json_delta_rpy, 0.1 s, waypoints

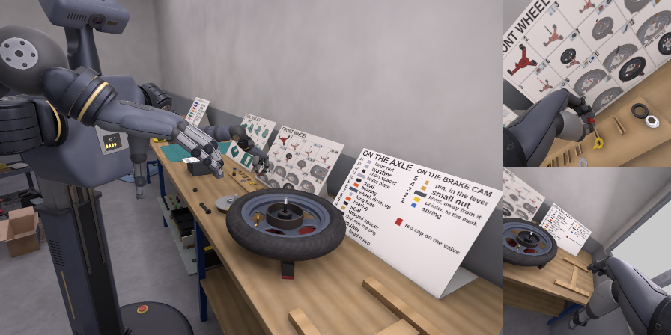R 470 -241 367, 21 15 -97, 79 55 26, 96, tips 15 -11 124, 21 103 125, 4 105 126, -13 105 122, -28 103 103. L 360 572 73, 0 0 -100, -73 -68 0, 4, tips 15 -38 125, 24 -58 125, 6 -56 125, -10 -41 60, -21 -41 55. Base. Camera 694 -568 523, -29 89 -34, 95 32 2

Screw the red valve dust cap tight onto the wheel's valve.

{"right": {"position": {"x": 0.0, "y": -0.1, "z": -0.8}, "rotation": {"roll": -0.2, "pitch": -0.2, "yaw": 0.3}, "thumb": {"thumb_x": 0.0, "thumb_y": -0.4, "thumb_z": -0.4}, "index": {"index_x": 0.0, "index_y": 1.5, "index_z": -0.2}, "middle": {"middle_x": -0.3, "middle_y": 0.8, "middle_z": 0.1}, "ring": {"ring_x": 0.0, "ring_y": 0.7, "ring_z": 0.0}, "little": {"little_x": 0.2, "little_y": -0.4, "little_z": 0.2}}, "left": {"position": {"x": 0.1, "y": 0.1, "z": 3.7}, "rotation": {"roll": 0.0, "pitch": 0.1, "yaw": 0.0}, "grip": 0.00, "thumb": {"thumb_x": 0.1, "thumb_y": -5.2, "thumb_z": -1.4}, "index": {"index_x": -0.6, "index_y": 2.7, "index_z": -0.9}, "middle": {"middle_x": -0.2, "middle_y": 2.5, "middle_z": -0.7}, "ring": {"ring_x": -0.2, "ring_y": -0.1, "ring_z": -0.3}, "little": {"little_x": 1.0, "little_y": 1.0, "little_z": 1.2}}}
